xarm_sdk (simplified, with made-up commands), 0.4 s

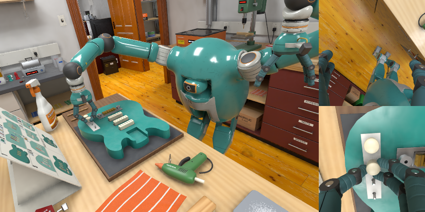R 578 -332 945, 0 0 -100, -97 24 0, 9, tips 0 -14 144, 12 16 146, -12 8 145. L 287 380 1134, 0 1 -100, 50 -87 0, 126, tips 0 75 145, 12 -74 147, -12 -74 147. Base. Camera 959 438 1397, -67 -57 -48, -60 79 -11
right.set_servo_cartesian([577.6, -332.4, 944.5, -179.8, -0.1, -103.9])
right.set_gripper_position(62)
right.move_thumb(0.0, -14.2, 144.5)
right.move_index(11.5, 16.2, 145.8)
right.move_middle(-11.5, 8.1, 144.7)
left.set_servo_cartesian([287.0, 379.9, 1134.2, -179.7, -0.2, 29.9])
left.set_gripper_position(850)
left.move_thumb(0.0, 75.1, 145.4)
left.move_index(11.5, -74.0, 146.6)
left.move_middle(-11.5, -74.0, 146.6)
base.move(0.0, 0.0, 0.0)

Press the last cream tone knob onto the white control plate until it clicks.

right.set_servo_cartesian([577.7, -332.5, 965.9, -179.8, -0.1, -104.0])
right.set_gripper_position(0)
right.move_thumb(0.0, 0.8, 137.5)
right.move_index(11.5, 0.2, 139.8)
right.move_middle(-11.5, 4.1, 143.7)
left.set_servo_cartesian([286.8, 379.7, 1134.1, -179.7, -0.2, 29.9])
base.move(-0.1, 0.0, 0.0)
